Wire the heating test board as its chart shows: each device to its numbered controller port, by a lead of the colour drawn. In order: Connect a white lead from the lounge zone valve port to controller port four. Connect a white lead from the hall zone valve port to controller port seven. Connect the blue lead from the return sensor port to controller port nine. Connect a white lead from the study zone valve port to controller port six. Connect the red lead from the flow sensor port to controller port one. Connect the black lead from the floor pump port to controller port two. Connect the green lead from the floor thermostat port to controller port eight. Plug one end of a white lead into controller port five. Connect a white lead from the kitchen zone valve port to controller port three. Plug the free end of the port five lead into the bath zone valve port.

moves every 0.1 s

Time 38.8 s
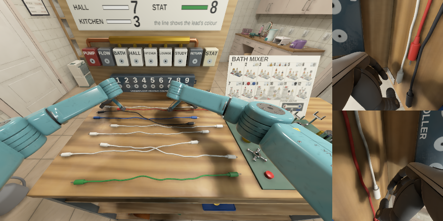C541 R545595372571571501497502600012t517528607i518566607m506544574e566553299 L418593370429571498499496400012t517472606i518434607m506457575e407558289 E500541

Le495474503
Le497474503
Le499477504
hold
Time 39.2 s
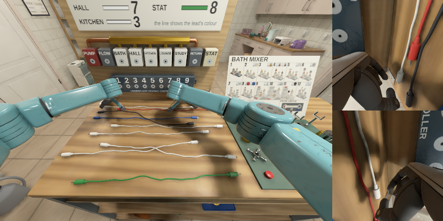C541 R545595372571571501497502600012t517528607i518566607m506544574e566553299 L418593370429571498499496400012t517472606i518434607m506457575e406548290 E500541

hold
hold
R500503502499502500500 L500504502
R500507503499504500500 L500510505501500500500
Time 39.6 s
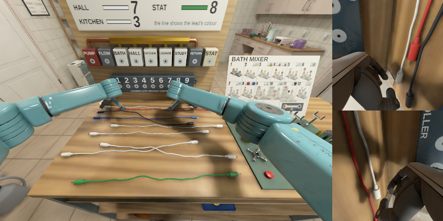C541 R545596372571571499499503600012t517528607i518566607m506544574e565553300 L418594370429571498499496400012t517472606i518434607m506457575e406548291 E500541

R499512504500505500500 L501517507
R499514505500505500500 L502520507
R500514503 L501517505
R501512503499502500500t500503499i500498500 L500513503t501498500i500502500
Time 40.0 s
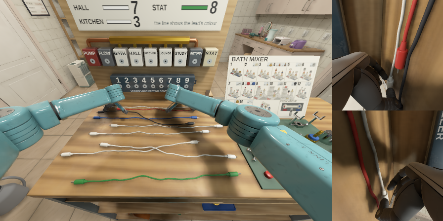C541 R544601373571571495504503600012t517528607i518566607m506544574e559555299 L418601373429571498500497400012t517472606i518434607m506457575e409551292 E500541

R500508500t500505499i500495500 L500507501t501495500i501505500
R499504497t501505500 L500503499
R500504497i500495500 Li500505500
R500504497i501495500 Li500505500
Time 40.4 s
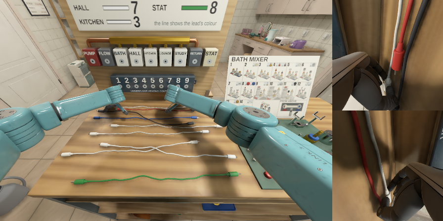C541 R544602373570571495505503600006t517532606i518562607m506544574e559556299 L418602373430571499499497400005t517468606i518438607m506457575e409552292 E500541

Rt501502500
R500504498t501502500i501495500 Lt500498500i500505500
Rt501502500 Lt500497500i500500501
R500503499t501499500i500499500 L499502500t500500499i500502499m500500499
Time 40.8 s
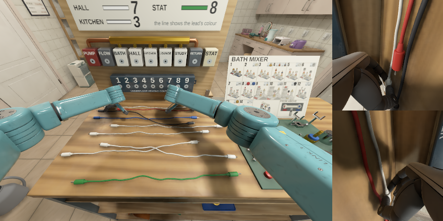C541 R544601373570571495505503600003t517534607i518560608m506544574e559556299 L418601373430571499499498400003t517466607i518440608m506457575e409552292 E500541

R500499498t501503498i500496498m500500498 L499498499t501496498i501505498m500500497
R500493497t501507496i501493496m500500497 L499491498t501493496i501509496
R501481494t501508496i501492496m500500497 L500480496t501493497i501507497m500500497e494487499
R501472491t501505498i501494498m500500497 L500472493t501496498i501505498m500500497
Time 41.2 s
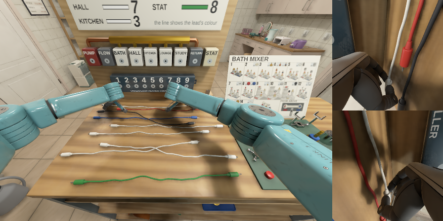C541 R544596371570571494505504600002t517534606i518559607m506544571e561555299 L418596372429571499499497400002t518466606i518442608m506457571e408550291 E500541

R500474491t501503499i501496499m500500497 L500474493t501497498i501504498m500500497
R500480493500500500500m500500497 L500481495m500500497
R500489496m500500497 L500490498t500497499m500500497
Rt500503498m500500497 L500496499m500500497
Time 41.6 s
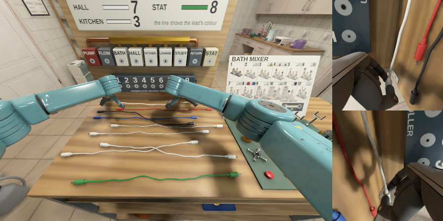C541 R544589368570571495504503600002t518534606i519559608m506544568e565551300 L418589370429571499499497400002t518466606i519442608m506456567e405546290 E500541

Rm500500497
Rm500500497 Lm500500497
hold
hold
R498492499500498500500t501506497i501494497m500501500 L502493499500502500500t500494497i501506497m500499500
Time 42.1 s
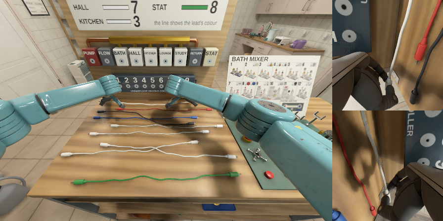C541 R544589368570571494504503600002t518534606i519559608m506544564e565551300 L418589370429571498499497400002t518466606i519442608m506456564e405546290 E500541

R495483497500495500500t501509496i501491495m500501500 L506486497501505500500t501491495i502509495m500499500
R490473493501490500500m500501499e514486500 L513480492501510500500
R486467488501485501500t501510495i502490495e519483500 L520480487501515500500t501490495i502510495m500499499
R483464484501482501500e521483499 L524482484501518499500i501510495
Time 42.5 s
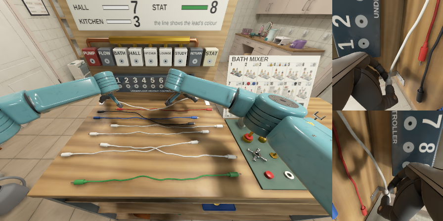C541 R540580366570571505491502600003t518534606i518558608m506545564e570547300 L423582367430571509486499401002t518466606i520442608m506455564e401543288 E500541

R482465482501481501500t501513494i502488494 L526486482501519499500t501488494i501512493
R481467482501481501500t501515492i502487492 L526487481501519498500t501486493i501514492
R481467482501480501500t502517491i503485490 L527487481502519498500t502484491i502516490
R480467481500480501500t502519489i504483488m500500499 L527487481501519498500t502482489i502517488
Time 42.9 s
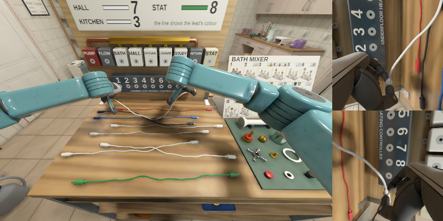C541 R532565359565572526463500593003t518534606i518558608m506545563e577541299 L434576360437572530459501409003t518466606i519442608m506455563e394541283 E500541

R480467483500480501500t502521487i504481487 L527488482501519499500t503479488i504519487e489493491
R481470489501480501500t503522486i505480486 L526490485501519499500t503478487i505520486
R481475495501481501500 L526493489501519498500t502480488i504519487m500500499
R481480503500481501500t502518489i503483488e505490498 L527497494500520498500t501484490i503515490m500500498
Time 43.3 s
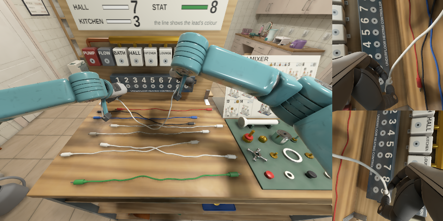C541 R524553355554572544438498578002t518534607i518558608m506545562e581536299 L446572354449572547436504424002t518466607i518442608m506455563e390539280 E500541

R481484509500480502500t502514492i503486491m500501499 L527500498500520498500t501488493i503512493
R481486512500480502500t501511494i502489493 L527501500501519498500t501489494i502511494
R481486513501480502500t502514493i502487492 L526501500501519498500t501487493i500513492
R481485513501480502500t502516491i503485490 L526501500500520497500t502488494m500500501
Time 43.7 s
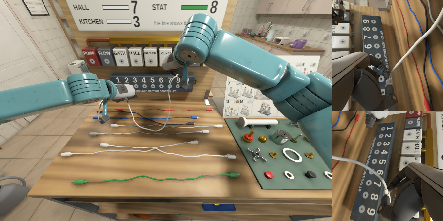C541 R515546360538573557418497558003t518534607i518558608m506546562e581534298 L458572354465572560417506444002t517465606i523442609m506455561e390540279 E500541

R481486512500480502500t502518489i504484489m500499501 L526501501500520497500t502490495i498511493
R482488511500480502500t502520488i504482488 L525501503500520498500t503490495
R484490510500480502500t503522486i505480486 L522502506500520498500
R488496508500479502500 L517503513500520498500t503488494i501512492e504494504
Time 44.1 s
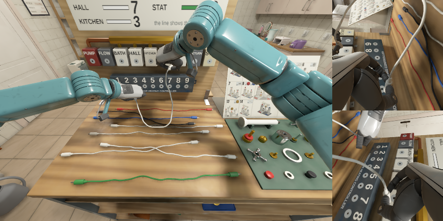C541 R507541365518574565405495532002t518534607i518558608m506545562e580534299 L469573356486573567405509470003t518466607i518442608m506455562e391540280 E500541

R491500505500479502500 L511504520499519498500t502485491i503514491
R494503505500481501500 L507504526499518498500t502483490i503515490
R494503507500483501500 L506503528500517498500t502481488i504517489
R495503514500487501500 L504502529501513498500t502479487i504519487
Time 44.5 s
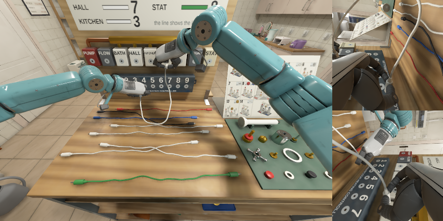C541 R503541367500574567401493508002t518534607i518558608m506545562e580537299 L473574364503574567401511493003t519466607i519442608m506455562e396539284 E500541

R498503520500492501500 L503501529501508499500t503478486i504520486
R500501520 L501501523t502478486
R500500515 L501500516500501500500
R500499508 L500500508t501479487i504518488
